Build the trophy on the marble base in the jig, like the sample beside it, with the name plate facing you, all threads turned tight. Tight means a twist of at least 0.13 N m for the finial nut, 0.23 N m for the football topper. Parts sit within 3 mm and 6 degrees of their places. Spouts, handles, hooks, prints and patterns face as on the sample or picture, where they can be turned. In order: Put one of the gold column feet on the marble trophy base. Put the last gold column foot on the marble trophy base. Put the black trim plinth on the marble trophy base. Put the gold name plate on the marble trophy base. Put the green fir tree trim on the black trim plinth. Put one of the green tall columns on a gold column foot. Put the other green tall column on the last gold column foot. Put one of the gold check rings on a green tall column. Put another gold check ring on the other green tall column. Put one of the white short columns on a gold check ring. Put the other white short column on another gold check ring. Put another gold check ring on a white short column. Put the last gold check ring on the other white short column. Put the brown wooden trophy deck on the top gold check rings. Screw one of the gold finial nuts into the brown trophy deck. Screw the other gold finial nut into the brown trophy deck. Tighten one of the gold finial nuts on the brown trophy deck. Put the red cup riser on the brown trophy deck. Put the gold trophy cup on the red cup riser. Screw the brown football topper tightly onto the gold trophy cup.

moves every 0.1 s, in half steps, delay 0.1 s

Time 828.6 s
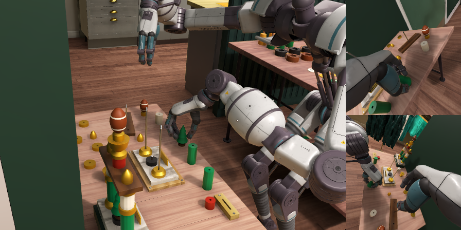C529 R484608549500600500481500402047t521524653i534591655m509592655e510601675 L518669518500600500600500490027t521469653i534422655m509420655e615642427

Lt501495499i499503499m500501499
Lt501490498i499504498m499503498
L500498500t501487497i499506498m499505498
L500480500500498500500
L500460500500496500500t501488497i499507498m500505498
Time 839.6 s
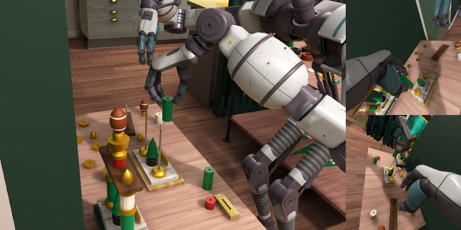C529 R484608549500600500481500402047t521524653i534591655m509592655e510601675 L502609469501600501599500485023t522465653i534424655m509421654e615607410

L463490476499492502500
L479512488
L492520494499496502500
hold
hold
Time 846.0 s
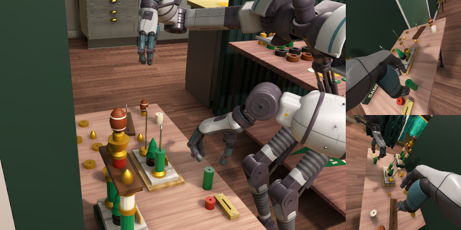C529 R484608549500600500481500402047t521524653i534591655m509592655e510601675 L539652457499600500594501465046t521476653i534409655m509409654e667610404

hold
hold
hold
L500516500
L500532500
L500544500
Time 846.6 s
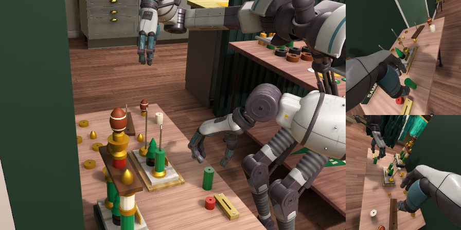C529 R484608549500600500481500402047t521524653i534591655m509592655e510601675 L539653457500600500594500465046t521476653i534409655m509409654e667610404

L500540500e506504502
L502534501
L500524500
L500514500
hold
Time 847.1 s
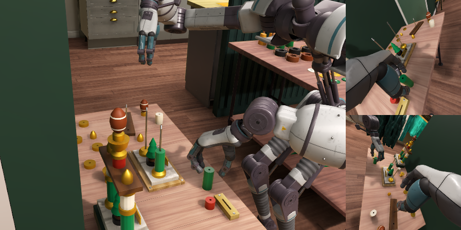C529 R484608549500600500481500402047t521524653i534591655m509592655e510601675 L539663457500600500594500465046t521476653i534409655m509409654e668612405

L500500500
hold
Lt500498500i500502500m500501500
Lt500495500i500505500m500504500
Li500505500
Lt500496500i500505500m500504500
Lt500497500i500505500m500504500
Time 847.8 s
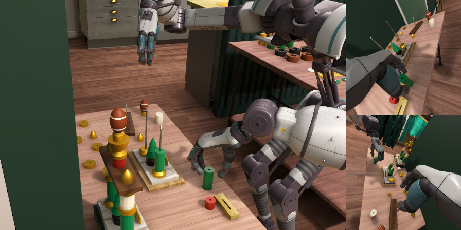C529 R484608549500600500481500402047t521524653i534591655m509592655e510601675 L539663457500600500594500465039t521472653i534413655m509412654e668612405

Lt500497500i500505500m500504500
Lt500497500i500505500m500504500
Lt500497500i500505500m500504500
Lt500497500i500505500m500504500
Lt500497500i500505500m500504500
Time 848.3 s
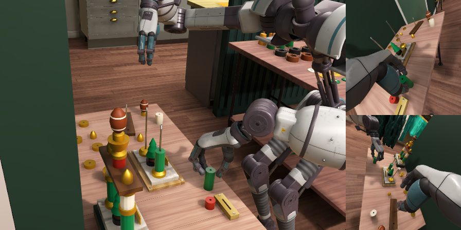C529 R484608549500600500481500402047t521524653i534591655m509592655e510601675 L539663457500600500594500465028t521468653i534420655m509418654e668612405

Lt500501500i500501500m500504500
Lt500498500i499502500m499500500
Lt501492499i499503499m500501499
Lt501488497i499505498m500502498
L500498500m500503498
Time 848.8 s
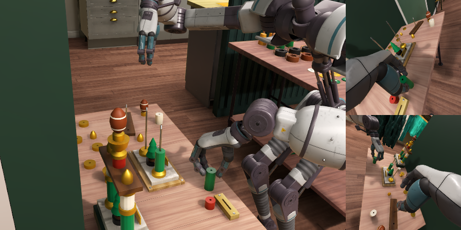C529 R484608549500600500481500402047t521524653i534591655m509592655e510601675 L539663457500600500594500465025t521467653i534423655m509420654e668612405

L500480500t501490498i499507499m500505499
L499456502i499507498m500506499
L492432504t501490498
L481420509
L458422522t501488497
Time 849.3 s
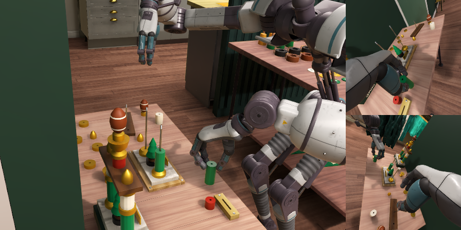C529 R484608549500600500481500402047t521524653i534591655m509592655e510601675 L538655458500600500594500465023t521466653i534424655m509421654e667610404

L437432534
L423438544
L419438546m499505498e385516510
L417438545
L420438544
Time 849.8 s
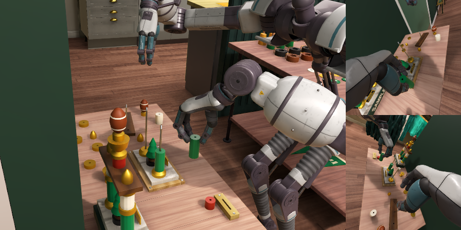C529 R484608549500600500481500402047t521524653i534591655m509592655e510601675 L523637466500600500594500465023t521466653i534424654m509421654e644615406

L422438545
L420438544
L420438544
L420440544499500502500
L424444542
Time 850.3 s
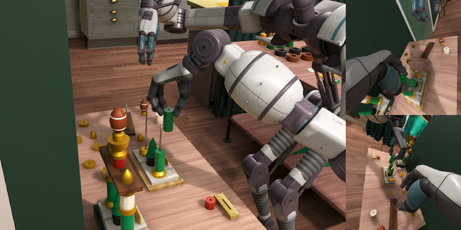C529 R484608549500600500481500402047t521524653i534591655m509592655e510601675 L503621477501600500594499465023t521466653i534424655m509421654e615613412

L432448538
L448458529e440472524
L463470521
L483486510
L495494504
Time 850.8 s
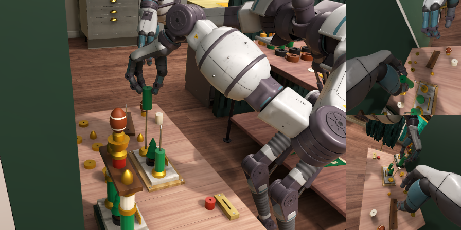C529 R484608549500600500481500402047t521524653i534591655m509592655e510601675 L487610486501600500594499465023t521466653i534424655m509421654e595607420

hold
hold
hold
L501506516499500502500
L504512529
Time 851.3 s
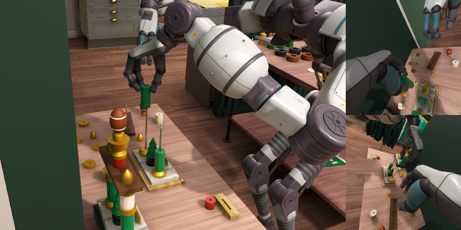C529 R484608549500600500481500402047t521524653i534591655m509592655e510601675 L486609487500600500594500465023t521466653i534424655m509421654e594607420

L505516531
L503514519499500502500
L501516508
L500518503
hold
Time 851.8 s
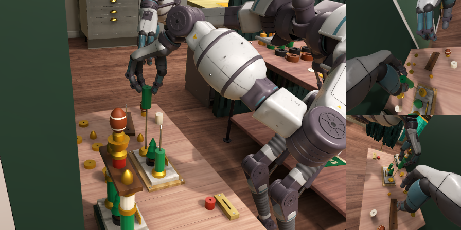C529 R484608549500600500481500402047t521524653i534591655m509592655e510601675 L487613492499600499594501465023t521466653i534424655m509421654e594609421

hold
L500500500
hold
L501504498
L501520498
L500538500
